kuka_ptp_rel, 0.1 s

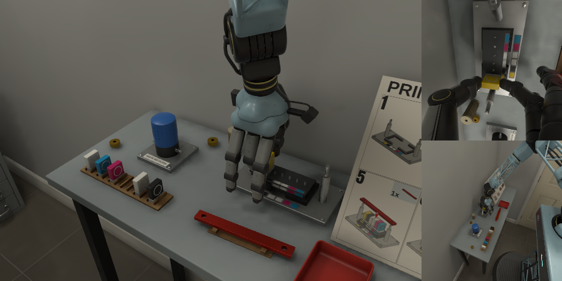R joints 71 75 37 104 83 -28 42, 560 -398 73, 17 -4 -99, -98 14 -17, 30, tips 0 -29 176, 30 94 176, 0 24 176, -30 95 176. Torso joints 806. Camera -22 -605 536, 71 42 -56, 47 -88 -6

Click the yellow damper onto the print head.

PTP_REL {A1 0.08, A2 -0.01, A3 0.04, A4 0.07, A5 -0.07, A6 0.14, A7 -0.06}
GRIP(29.4)
